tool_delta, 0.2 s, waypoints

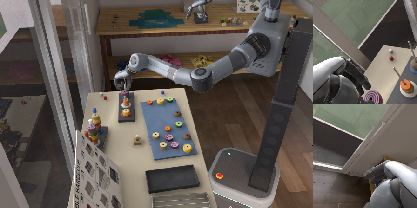R 253 728 1923, 0 100 0, -89 0 46, 96, tips 17 -13 122, 29 106 123, 6 107 125, -18 107 121. L -186 914 1383, 0 100 0, 94 0 -35, 20, tips 17 -28 123, 25 -65 125, 6 -64 125, -13 -40 66. Base. Camera 1121, -1 60 80, 100 1 0

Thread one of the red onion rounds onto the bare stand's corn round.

R500500500 L499500502500500501496t500499500i500503500m500503500r500500500 B500500500
